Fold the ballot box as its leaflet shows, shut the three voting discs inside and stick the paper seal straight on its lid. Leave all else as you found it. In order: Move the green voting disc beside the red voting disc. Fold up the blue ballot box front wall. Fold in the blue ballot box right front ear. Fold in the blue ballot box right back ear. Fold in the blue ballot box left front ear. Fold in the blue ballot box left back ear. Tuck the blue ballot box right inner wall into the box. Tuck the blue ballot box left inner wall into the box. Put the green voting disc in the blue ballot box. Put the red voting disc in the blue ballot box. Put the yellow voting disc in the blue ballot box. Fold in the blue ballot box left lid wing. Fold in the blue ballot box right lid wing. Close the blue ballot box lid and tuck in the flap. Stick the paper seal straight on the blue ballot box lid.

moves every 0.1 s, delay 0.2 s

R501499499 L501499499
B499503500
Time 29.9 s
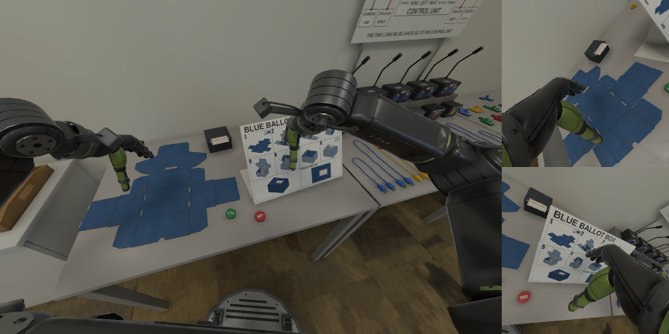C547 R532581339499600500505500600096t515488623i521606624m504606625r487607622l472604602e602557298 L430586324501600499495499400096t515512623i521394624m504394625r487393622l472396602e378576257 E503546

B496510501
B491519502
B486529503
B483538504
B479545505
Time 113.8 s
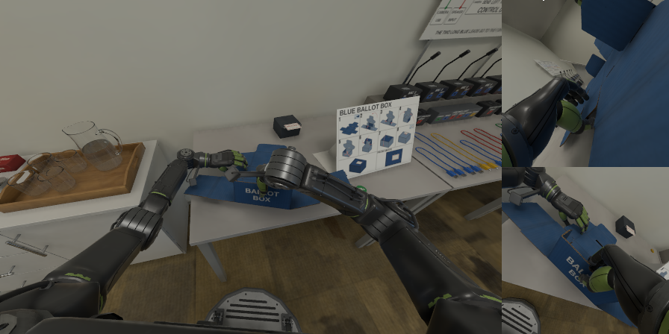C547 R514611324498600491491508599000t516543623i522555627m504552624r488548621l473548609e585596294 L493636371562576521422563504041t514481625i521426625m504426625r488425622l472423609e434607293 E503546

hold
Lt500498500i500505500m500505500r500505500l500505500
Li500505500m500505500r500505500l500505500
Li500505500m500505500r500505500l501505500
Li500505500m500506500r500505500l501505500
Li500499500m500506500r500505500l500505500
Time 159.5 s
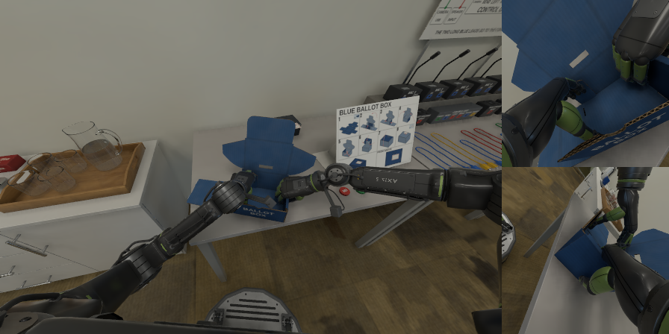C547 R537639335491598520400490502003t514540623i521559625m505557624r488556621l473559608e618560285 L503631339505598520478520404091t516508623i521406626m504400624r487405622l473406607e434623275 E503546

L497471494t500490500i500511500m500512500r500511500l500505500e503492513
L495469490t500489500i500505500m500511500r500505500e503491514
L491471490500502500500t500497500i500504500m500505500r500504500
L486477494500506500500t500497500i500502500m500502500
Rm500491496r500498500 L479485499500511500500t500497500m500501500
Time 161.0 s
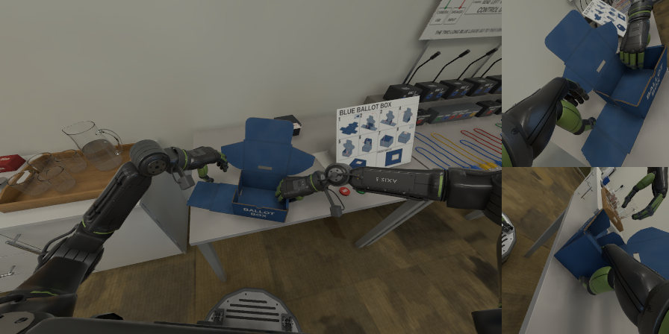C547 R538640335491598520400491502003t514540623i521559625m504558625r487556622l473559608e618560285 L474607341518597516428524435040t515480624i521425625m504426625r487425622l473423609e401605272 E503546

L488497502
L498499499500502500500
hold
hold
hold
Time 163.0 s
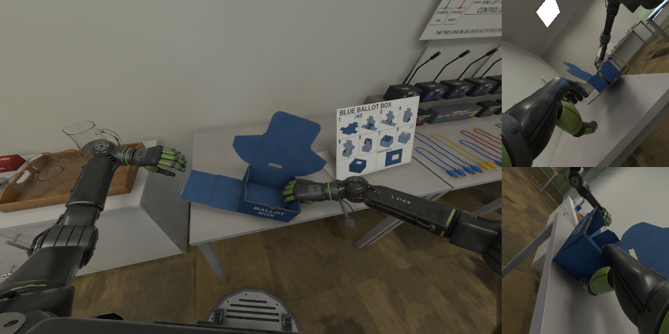C547 R541640334456586525411454500004t511538623i520557625m504557625r487557623l473560609e625580270 L437615349568572512427566519056t515488624i521417625m504418625r487417622l473415609e403601279 E503546

L503535499
Rt502522491 L513535497500501501500
R500499500501501499500 L519528496
R498499500500501494500 L526519495
R495499500499500489500t503523490l500499500 L530509494
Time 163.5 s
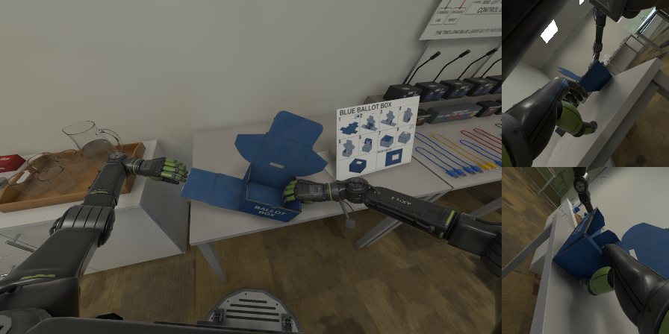C547 R541640334455586524411454500004t511538623i520557625m504557625r487557623l473560609e625581270 L438631349573567508433569528056t515488624i521417625m504418625r487417622l473415609e411598289 E503546

R494498500499500486500 L525499495
R494498500499500486500t502520492i500486494m500497498 L517492497
R494499500499500486500t502515495i500488495m500498499r501496499 L513489497
R494499500499500486500 L513489497
R495501500499501486500 L513489497
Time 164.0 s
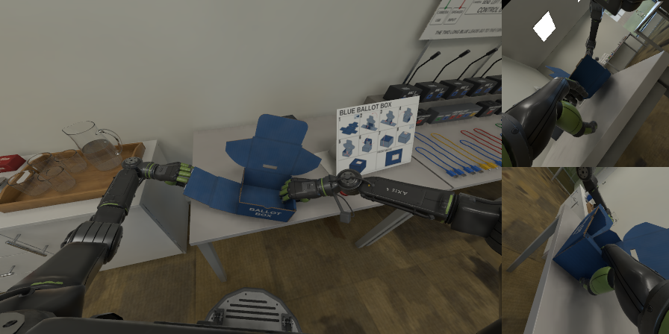C547 R539639334476595522403475501004t512538623i521557625m504558625r487557623l473559609e623569278 L450631347573568508433568528056t515488624i521417625m504418625r487417622l473415609e413607283 E503546

R496502500499501488500t502517494 L514488497t500502500i500499500m500498500r500498500l500498500e499503496
R498502500499500493500t503519492i499486494m500496498 L519485497500500499500e500503496
R499502499500500497500t503522490i499485493r500495498l500499500 L523481496500500498500r500499500l500499500
Rt504524489i499484493m500496498 L526479495500501498500m500498500
L526479495500501498500t500502500i500498500m500496500r500498500l500499500
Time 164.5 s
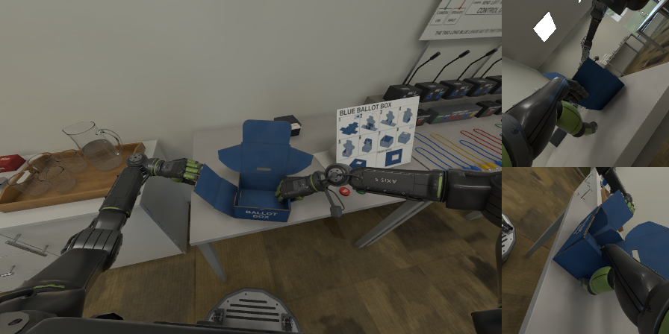C547 R538640335491598520400491502004t512538623i521557624m504557625r487556623l473559609e618560286 L459624346574567508434569528058t515490624i521417625m504417625r487416622l472413609e414609280 E503546

R500501499l500499500 L528482496500500498500
L530486495
L531489495500500499500
L531491495t500502500i500498500m501497500r500499500
L532492494500500502500
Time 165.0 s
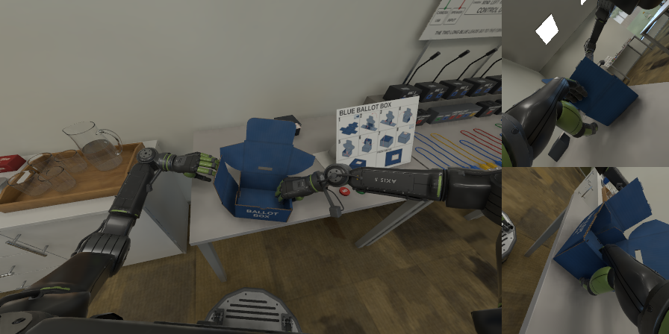C547 R538640335492598520400491502004t512538623i521556624m504557624r487556623l473557609e618560286 L473616344575566507435571528062t515491624i521415625m504414625r487414622l472412609e417612279 E503546

L533493494501499505500t500504500i500496500m501494500r500496500l501498500
L532499494502497510500m500494500
L530506494502496513500t500505500i500495500m500494500r500495500l500497500
L522509495502497513500i500495500m499498500l499496499
Rt505524489l500499500 L515509497502497511500i501494500m499501500
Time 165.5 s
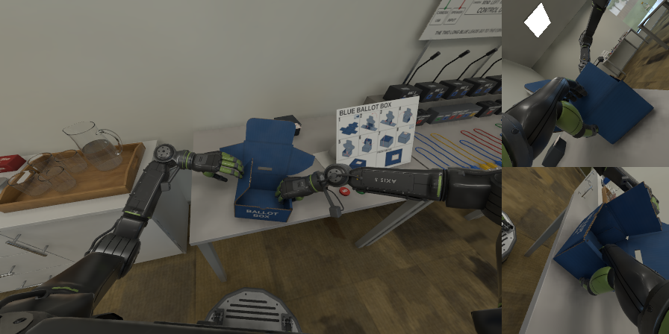C547 R538640335492598520400491502004t512538623i521556624m504557624r487556622l473557609e618560286 L491615342565575511426561527071t515496624i521412625m505407625r487410622l473410609e422615279 E503546

L510509498502497509500
L509509497502498508500t500499500i500499500m500503500r500501500l501500500
L507508498502498509500l500501500e496497502
L505507499502497509500i500501501
L504507499501497508500i500502501
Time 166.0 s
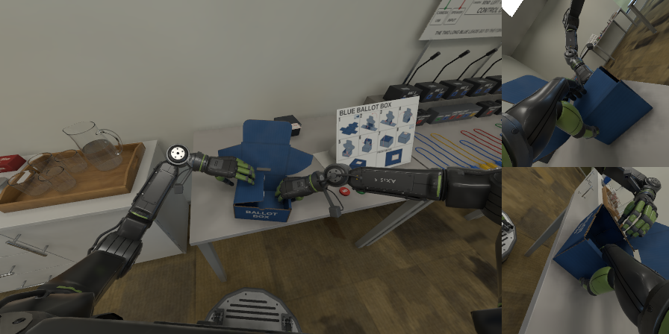C547 R537640335492598520400492502004t512538623i521556624m504557624r487556623l473557609e617560286 L497620341550585516415546525075t515497624i521407625m504409625r487408622l473408608e422614280 E503546

Rt506524490i499485494 L505508498501498508500t500496500i500506500m500504500r500504500l500501500
L505509498502498509500i500504500
L503508499502498509500t500496500i500503500
L501505499501498506500t500496500r500505500l499499499
Lt500492500i500503500m500501500l499500499
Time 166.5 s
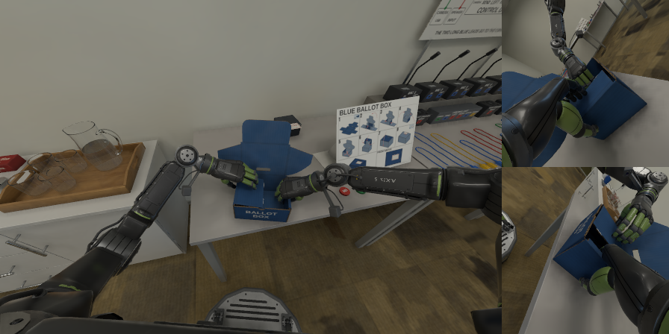C547 R537640335492598520400492502004t512538623i520556624m504557624r487556623l473557609e617559286 L499625340537591519408533522067t515494624i521411625m504413625r487412622l474414610e421613281 E503546

Rm500498499r501495498l499499500 Lt500500501r500500499l499498499
Lt500502500r500498500l499495499
Lt500504500i500502500
Lt500502500i500502500r500499500
Rt507525489l500498500 Ll500497499
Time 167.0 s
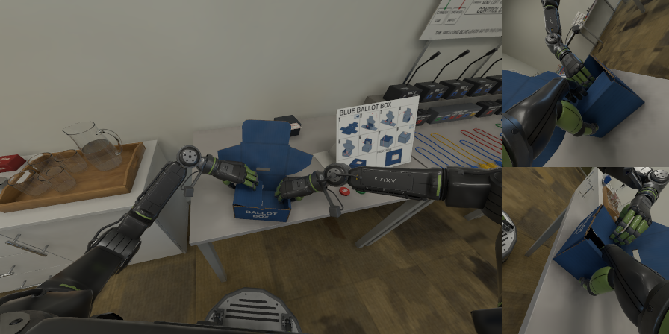C547 R537640335492598520400492502004t512538623i519556624m503557625r487556623l472557609e617559286 L499626340534592520407529521064t515492625i521413625m504414625r487414622l473415610e421613282 E503546

L501502500500499503500i500502500
L502507499501498507500t500498500m500502500r500502500l500499500
L502509499502498509500t500496500i500501500m500504500r500505500l500502500
L501511499502498508500i500499500m500504500r500504500
L500511499501498507500t500496500l500503500
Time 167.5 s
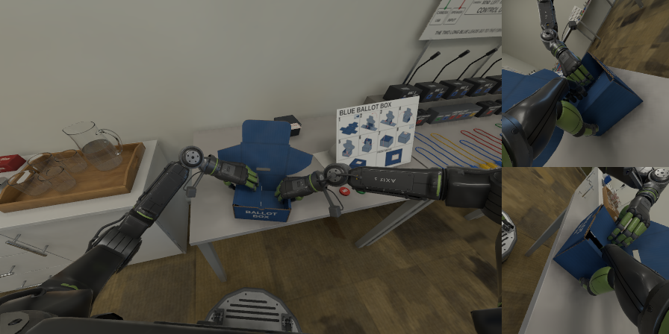C547 R537640335492598520400492502004t512538623i519556624m503557624r487556623l472556610e617559286 L499628340525594522404522519062t515492625i521414625m504416625r487415621l473412610e421612283 E503546

L499511499501498507500t500497500i500504500m500500499r500504500l499505500
L498509500501498507500t500495500i500506500m500501500r500503500
L497508500501499506500t500494499i500507500m500502500r500504500l500505500
L496508500501499506500i500506500m500503500r500504500l500504500
L495508500501499505500t500495499i500506500m500504500r500505500l500504500
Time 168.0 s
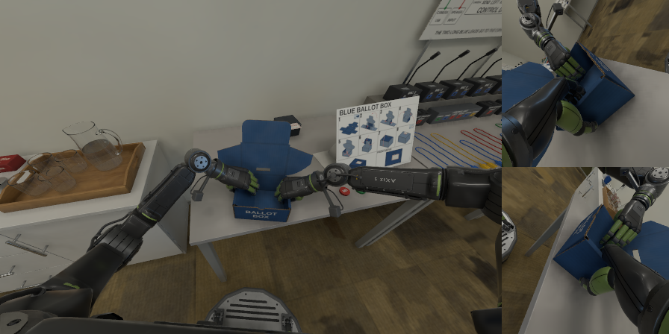C547 R537640335492598520400492501004t512538623i519556624m503557624r487556623l472556610e617559286 L498634341514596524402510516054t515486625i521417625m504418625r487420621l472419610e422612283 E503546

L496505500501499503500t500496500i500506500m500504500r500505500l500504500
L496502500t500496500m500504500
L496500500500500500500t500496500i500505500m500503500r500503500l500503500
L496499500500500499500t500496500i500505500m500503500r500503500l500503500
L497499500500500498500t500495499i500506499m500504500r500503500l500504500
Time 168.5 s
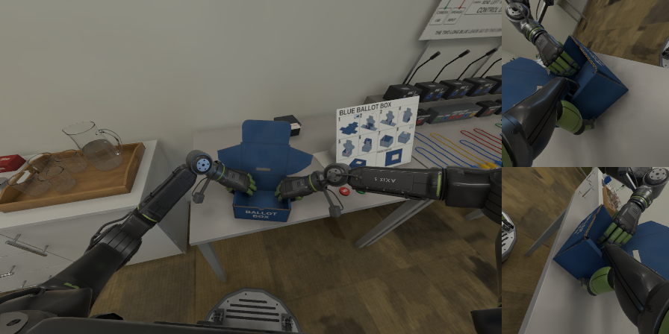C547 R537640335492598520400492501004t512538623i519556624m503557624r487556623l472556610e617559286 L496637341508597525401505515040t515479624i521423625m504424625r487427621l472425610e421612283 E503546

L497499500t500494499i500507499m500504500r500503500l500504500
L496499501500501499500t501493499i500508499m500504500r500503500
L496498500500501499500t501493499i500508499m500504499r500503500l500503500
L496498500500500499500t501493499i500508499m500504499r500503500l500503500
L496499500500500499500t500494498i500509498m500505499r500503500
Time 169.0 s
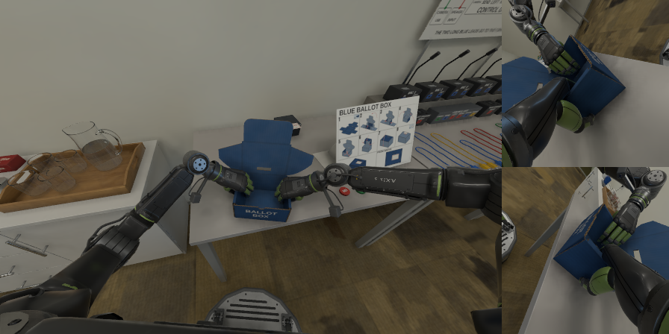C547 R537640335492598520400492501004t513538623i519557625m503557625r487556622l472556610e617560286 L494637341511596525402507516027t516470623i521428625m504429625r487431622l472430610e420612282 E503546

L496499500500500499500t500493498i500511498m500506499l500502500
Lt500492498i500512498m500506499l500502500
L497499500500500500500t500492498m500507499r500504499
R502501499 Lt501490497i499513497
Rt508524489i501485494m500498500r501494497l501500500 Lt501489497m500507498
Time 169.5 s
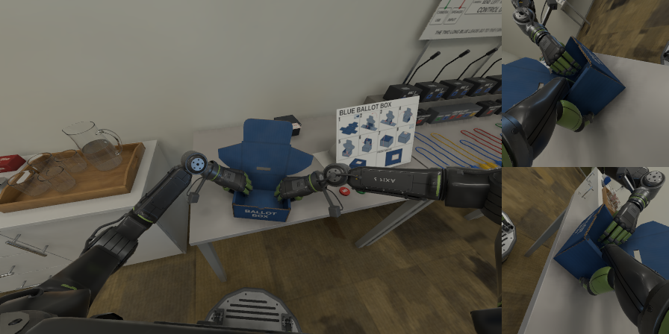C547 R537640335492598520400491501004t513538623i519557625m503558625r487556623l472556610e617560286 L494636341513596524402509516024t516468622i521429625m504430625r487432622l472433610e419612281 E503546

Lt501488496i499514497r501504499
Lt501486496i500515497m500508498l500502499
Lt501485495
Rr501495498l499498499 Lt501484495i500515497m501508498l500502500
Lt501482494i500515496m501508498r500503499l500502500
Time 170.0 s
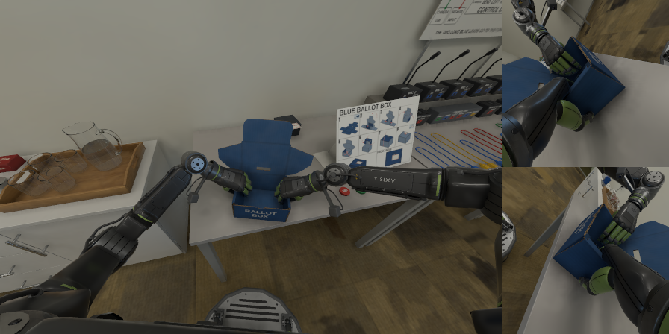C547 R537640335492598520400491501004t514538623i522557625m503558625r487556622l473557610e617560286 L494637341513596524402509517019t516466622i521431625m504433625r488434621l472435609e419612281 E503546

Lt502481493i499515495m500508497r500503499
Lt502480492i499516495m500509497l501503500
Lm500508498r500502500
Lt502487495i500510497m500505499
Lt502490497i500506499m500502500
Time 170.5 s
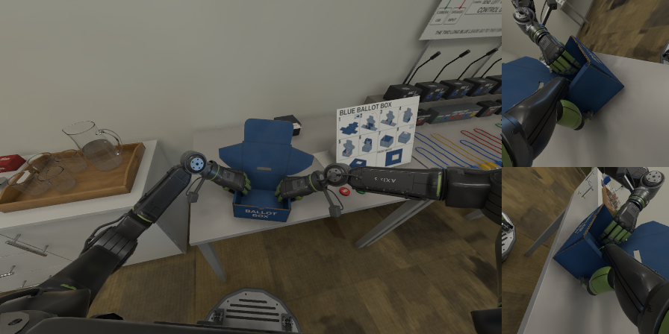C547 R537640335492598520400491502004t514538623i522557625m503558625r488556622l472556609e617560286 L493637341512596524402509516009t515462622i521438624m504439624r488438621l473439609e419612281 E503546

Lt502488496i500507499m500503500r500501500l500502500
Lt503480491i499512496m500505498r500502500
Lt503478491m500506498
Rm501498499l501499500 Lt503477490i499513495m501507498r500502500l500502500
Lt503477490i500512496r500502499
Lt504474487i500514495m501507498r500503499
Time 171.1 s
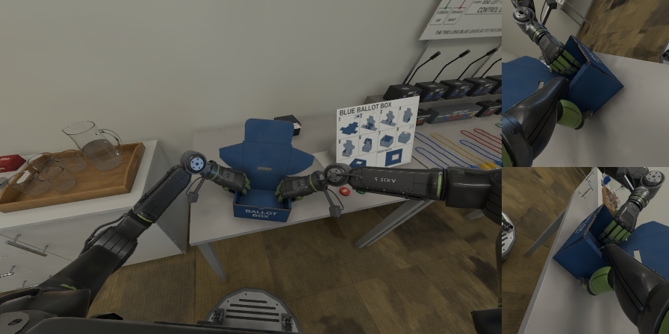C547 R537640335492598520400491502004t514538623i522557625m503557625r488556622l472556609e618560286 L493637341512596524402508516004t515460622i520441624m504441624r488440621l473441609e419612281 E503546

Lt504472485i500515494m500507497l500502499
Lt504471484i499516494
Lt505468483i499518493m500510496
Lt505468482r500503499
Lt505467481i499519492
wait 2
L500500499500499499500t503471485i497517493m500508496r501502500
L500502499498499496500t502478490i497513495m500506497r500501500
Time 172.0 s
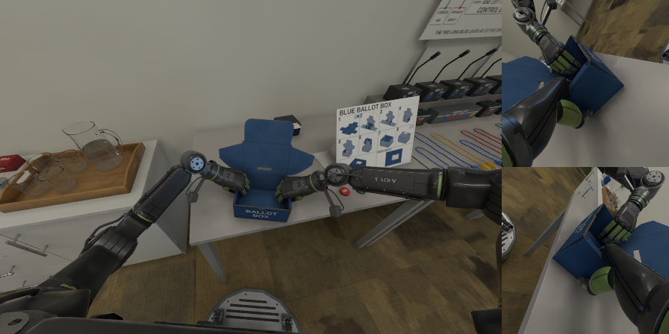C547 R537640335492598520400491502004t514538623i523557625m504557625r488556622l473556609e618560286 L493636341512596524402508516003t517460622i524442625m504442625r487442620l473442609e419612281 E503546

L500505499497498493500t501483493i497510496m500505498l501500500
L500507499497497492500t501486495i497508497m500503499
L500507499497498493500t501488496i498505498r500501500
L501509500497499497500t502490497i499504499m500502500r501500500l500501500
L501512500497499500500t502491497i500503499m500502499l500501500
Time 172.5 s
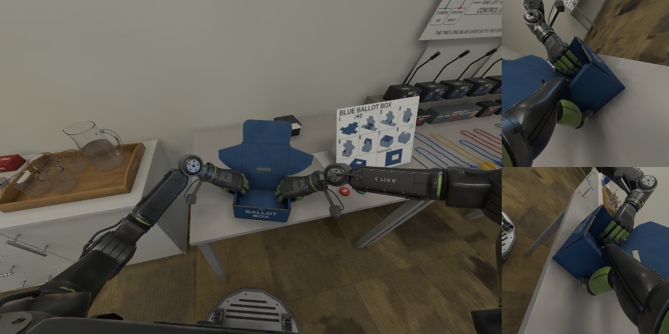C547 R538640335492598520400492502004t514538623i523557625m504557625r488556622l473556609e618560286 L493638341521595521403519513004t515462623i521442625m504442625r487441621l473440609e419614279 E503546

L501513500497499500500t502492497r500501500
L501512499496500500500t501492497i500505498
L501514499496500501500t501492498
L501514499496499501500i500504499
L501515499i500503499r500501500
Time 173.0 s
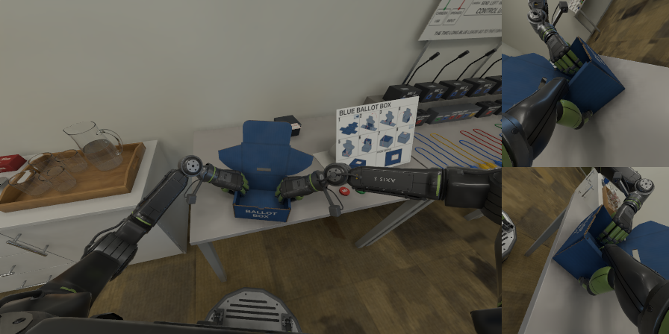C547 R538640336492598520400492502004t514538623i523557625m504557625r488556622l473556609e617560287 L494639342523596518403521512005t514463623i520443624m504443624r487441621l473439609e420614280 E503546

hold
L501516499
Lt502491498
Lr500501500
L501517499
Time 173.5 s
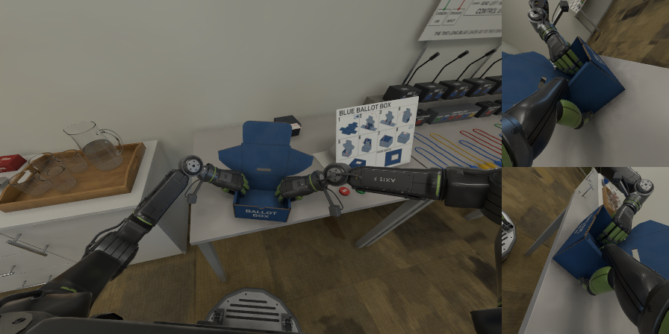C547 R538640336492598521400492502004t514538623i523557625m504557625r488556622l473556609e617560287 L494639342523596517403522512006t514464623i520444624m504443624r487442621l473439609e420614280 E503546

hold
Lt502491497r500501500
hold
hold
Lr500502499
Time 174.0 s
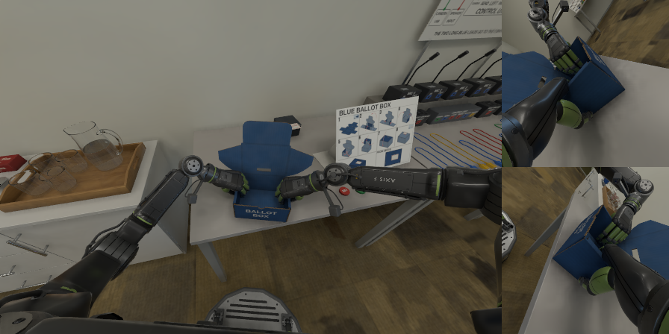C547 R538640336492598521400492502004t514538623i523557625m504557625r488556622l473556609e617560287 L494639342523596517403522511006t514465623i520444624m504443624r487443622l473439609e420614280 E503546

Rt505520491i498488494r500496498l501499500 L500515499t502493498i500502500
R500501499500500500500t502508497i499495498m500499499r500498499 L499510498t501497499i500501500r500501500l500501500
R500499499501500499500t500499500i500501500m500501500r500501500l500501500 L497503497t500501500i500499500m500499500r500499500l500499500
Rt500497500i501503500m500503500r500503500l500502500 L498502498t500503500i500497500m500497500r500496500l500497500
Rt500495500i501505500m500505500r500505500l500503500 L498502498t500505500i500495500m500495500r500495500l501496500
Rt501487500i500513500m500512500r501510499l498515500 Lt501511500i500489500m500489500r500487500l500489500
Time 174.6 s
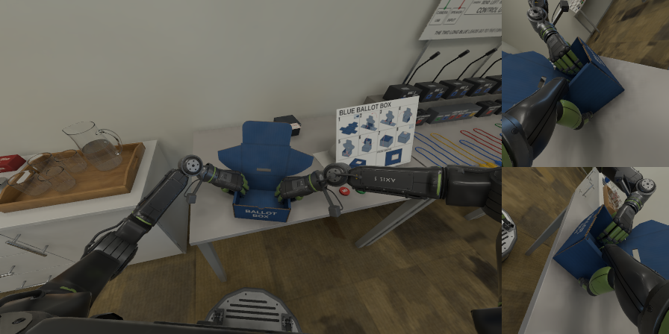C547 R537640335494598521400493502008t514536623i523559625m504559625r487557622l473557610e617558286 L493639341523596516403521511009t513466623i521442624m504442624r487441622l472438609e419614279 E503546

Rt501488501i499512500m500510500r500509499l499514500 Lt501509501i500490501m500490501l500489500
Rt501492501i498507500r500509500l500510499 Lr500493500l500489499
R500498499t500495501i499503500m500504500r500508500l501506499 L499500499t501504501i500495501m500495501r500496500
R500487497t500496500i499503500m500505500r500507500l500506500 L499489497t501504500i500494500m500495500r500496500
R500473494t500496500r500505500 L498475494i500496500r500497500l500500501
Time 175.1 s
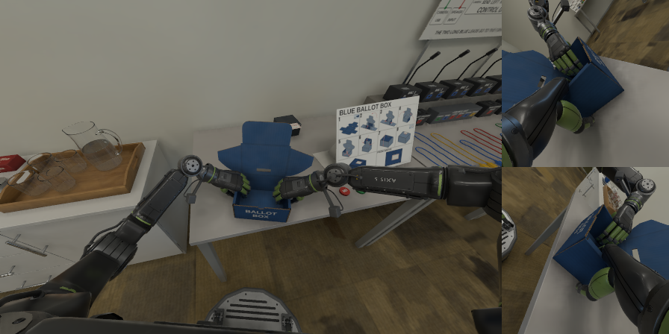C547 R537640335493598521400493502032t515523624i522571625m504570625r488569622l472571609e617558286 L493639340523596515403521511031t514477624i521431625m504431625r487429622l473425609e419614279 E503546

R500463490501501499500t500493500i500507500m500507500r500507500l500507500 L497466491501500502500t500508500i500492500m500493500r500493500l500496500
R500461487502502497500 L496465488502499506500m500494500l500495500
R501461488503504495500 L494465486504498510500t500505500
R503461490504506494500t500496500i500504500m500504500r500504500l500504500e500459490 L491468486505497513500t500493500i500505500m500505500r500505500l500506500
R507464493506505500500t500496500e510475480 L486473489504494511500t500493500i500505500m500505500r500505500l500506500
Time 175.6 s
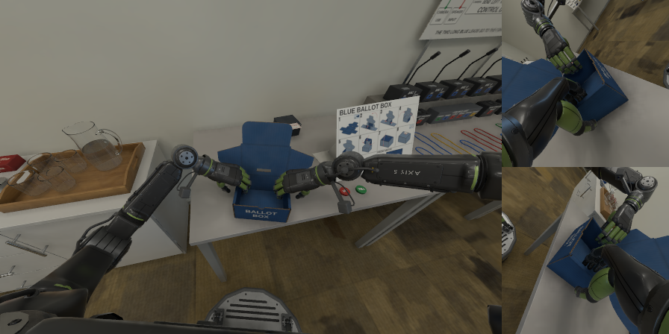C547 R538622330498597524400496505049t515515624i521579625m504579625r488579621l473581609e620544282 L491623336514597519401512510049t515485624i521421626m504421625r487421622l473419609e415609282 E503546

R511467497509503509500e522499469 L480479492502489505500i500505500m500505500r500505500l500506500
R514471501510502514500l500501500 L476485496499486500500t500499500i500501500m501500500r500504500l500503500
R515473504511502515500 L473489500498484497500t500496499i500503499m500501499
R515475506511502515500 L471493503498483496500t500498500i500503500m500503500
R515475506510502515500 L470495504498482495500t500498500m500501500
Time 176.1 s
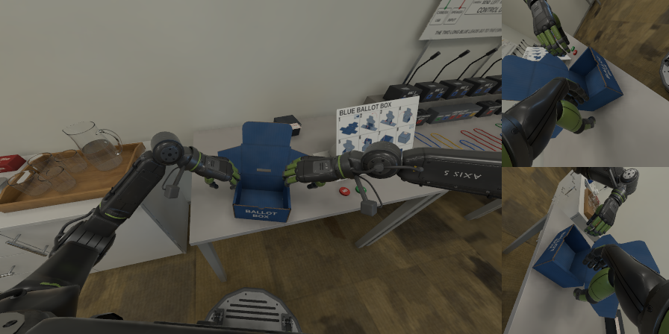C547 R543606330488592538402483510055t514512624i521582625m504582625r488582622l472585609e628540270 L481614333501597522400503493037t515479624i521426626m504426625r487427622l472426609e409604282 E503546

R515475506510502514500 L470495504498483495500t501494499i500503500m500502500
R515475506511502514500 L470495503498483496500t500499500i500501500m500500501
R515475506511502515500 L472495503498483496500t500501500m500502500
R514476506511502514500 L474496503498483496500m500501500e489501482
R509484504508501509500 L478496504499483496500
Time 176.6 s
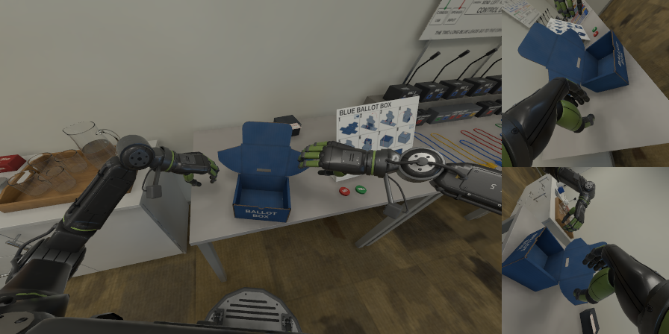C547 R551592335467577555411456508055t514511624i521582625m504582625r488582622l472585609e637553253 L466611335503598519409510461030t515474624i521430625m504428625r487429622l472427609e398603272 E503546

L481497504499482496500
L484498503498482495500
L486498503498483495500
L487497503498483496500
R500499499 L487497503498483496500
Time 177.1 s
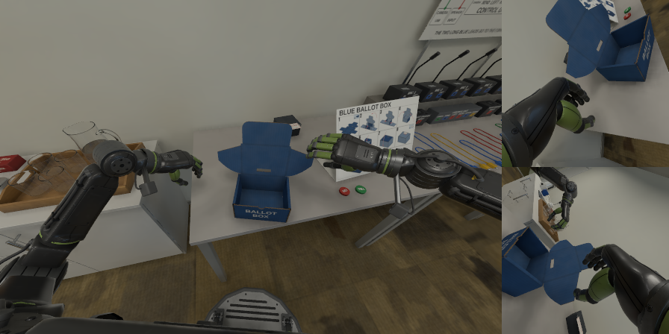C547 R554587337460568562416446505055t514511624i521582625m504582625r488582622l472585609e638558248 L455610337506598517428516433031t515476624i521430625m504429625r487429622l472427609e394603263 E503546

L487498503498483496500
L488498503499483496500
L493498501500489497500
hold
hold
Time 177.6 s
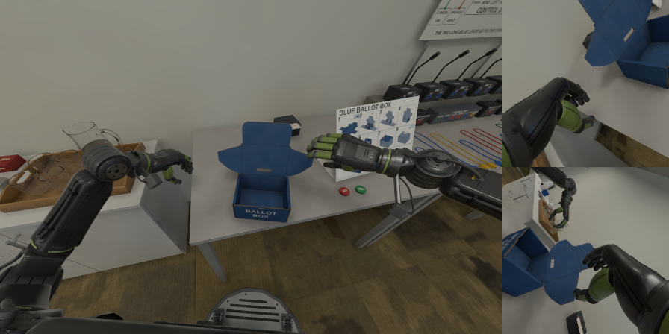C547 R554587337460568562416446505055t514511624i521582625m504582625r488582622l472585609e638558248 L449609339509598516454519413031t515476624i521430625m504429625r487429622l472427609e394605259 E503546

L500499500
R500498502500501501500
R502494508501504503500
R506488518503508505500
R512483528504513508500
R519480536505518510500
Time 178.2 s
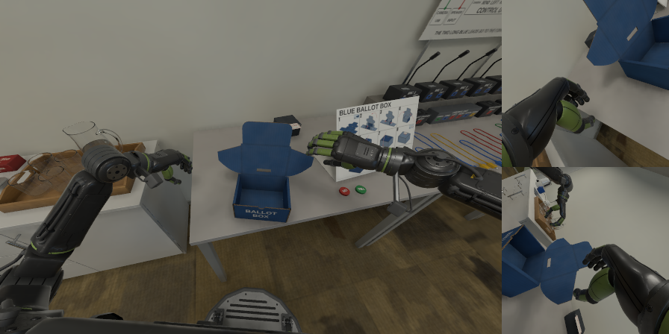C547 R555584341461565565419442509055t515511624i521582625m504582625r488582622l472585609e638559249 L449609339508598517454519413031t515476624i521430625m504429625r487429622l472427609e394605259 E503546

R529480542504523511500
R540484546502528511500
R550491545498532511500e496513509
R558501540494534511500e496517507
R564516532488535510500e495520507
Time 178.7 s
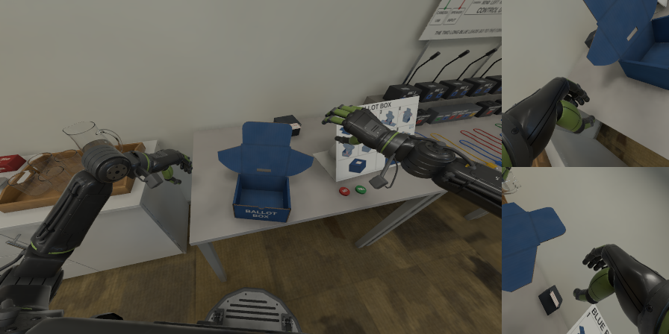C547 R574576364483557581443428539055t515511624i521582625m504582625r488582622l472585609e637564253 L449609339508598517454519413031t515476624i521430625m504429625r487429622l472427609e394605259 E503546

R566530521482534509500e495521505
R562543507477530509500e495520503
R554551494473526509500e495521501
R543555483471521509500e495520500
R530554475471515510500e495519499
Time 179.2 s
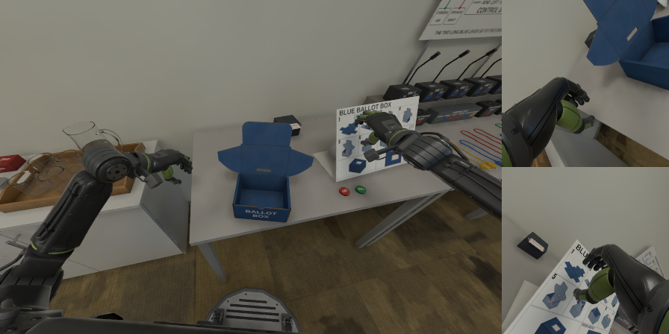C547 R605592373512579560485442580055t515511624i521582625m504582625r488582622l472585609e634572255 L449609339508598517454519413031t515476624i521430625m504429625r487429622l472427609e394605259 E503546

R520548471473510510500e495517498 L499499499
R511539471477506509500e496515497
R505529474482503508500e496513498
R501520480487502506500e497509499
R501510488492501503500
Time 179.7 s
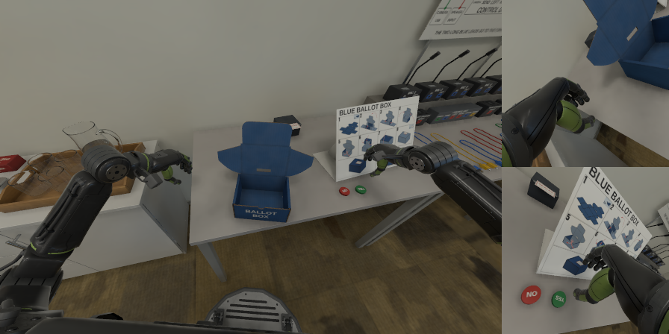C547 R617620356503599511511489599055t515511624i521582625m504582625r488582622l472585609e632583253 L448609339508598517454519413031t515476624i521430625m504429625r487429622l472427609e393605259 E503546

hold
hold
R499498499500500500500
hold
R499501499
R500513498
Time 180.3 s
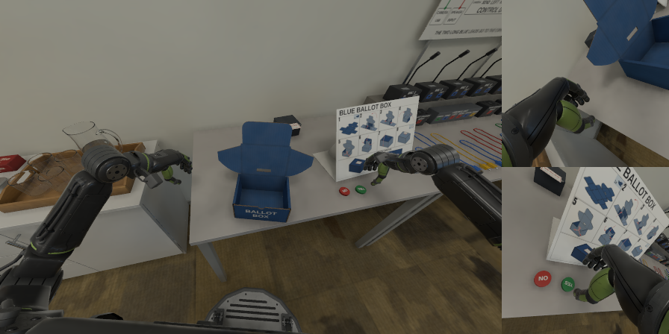C547 R617623353500600503512497599055t515511624i521582625m504582625r488582622l472585609e632584253 L448609339508598517454519413031t515476624i521430625m504429625r487429622l472427609e393605259 E503546

R500526497
R500532496
R500531496
R500524496
R500515498
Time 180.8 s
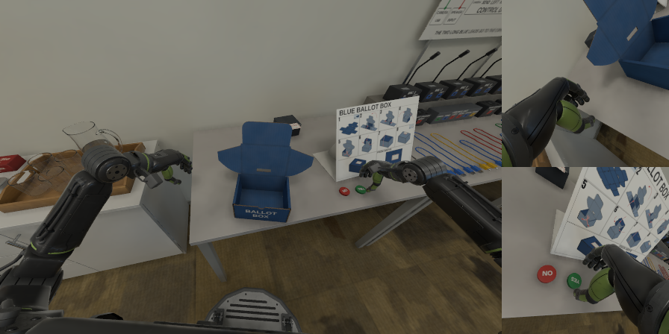C547 R617636352500600503512497599055t515511624i521582625m504582625r488582622l472585609e630588251 L448609339508598517454519413031t515476624i521430625m504429625r487429622l472427609e393605259 E503546

R500511499
R499510499
R500506499
hold
hold
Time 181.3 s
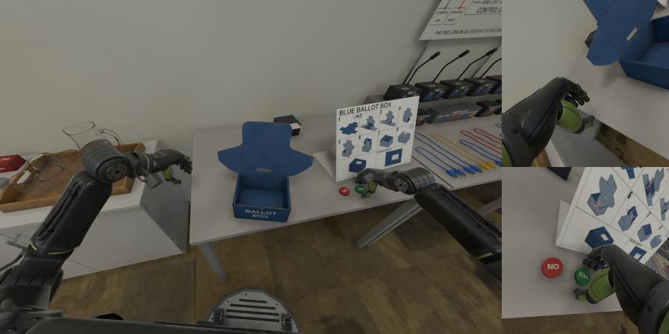C547 R618643351500600503512497599055t515511624i521582625m504582625r488582622l472585609e629590251 L448609339508598517454519413031t515476624i521430625m504429625r487429622l472427609e393605259 E503546

Rt500506500i500494500m500494500r500494500l500495500
Rt500512500i500488500m500488500r500488500l500488500
Rt500512500i500488500m500488500r500488500l500489500
Rt500507500i500494500m500497500r500495500l500494500
Rt501503499i500499500m500500499r500496500l500495500
Rt501508498i500498499m500499499
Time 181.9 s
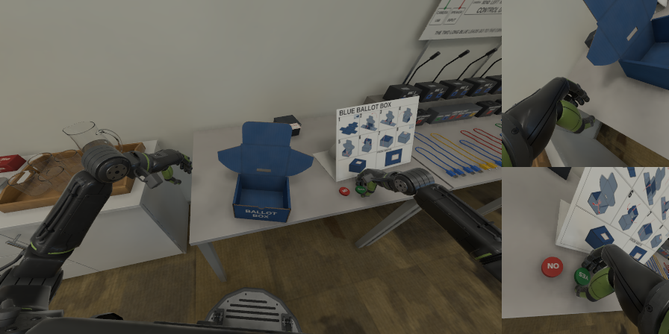C547 R618643351500600503512497599036t515521624i521571625m504572625r488572622l472575609e629590251 L448609339508598517454519413031t515476624i521430625m504429625r487429622l472427609e394605259 E503546

Rt501510498i499496499
Rt500506499
Rt500506499i500494499m500496500r500498500l500498500
hold
Rt500507499
